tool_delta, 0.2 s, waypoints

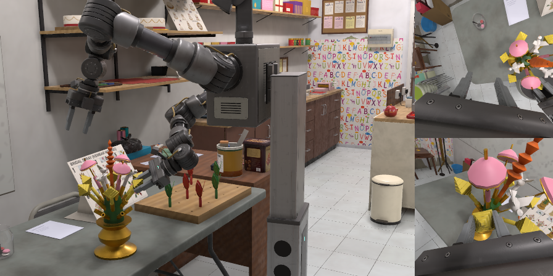R -263 500 1703, -86 50 3, -24 -46 85, 37. L -441 271 1614, -33 94 -6, 80 31 52, 51. Base. Camera 769, 0 19 98, 100 2 0

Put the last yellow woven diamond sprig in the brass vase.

R498501505500500500463 L500500500 B500500500
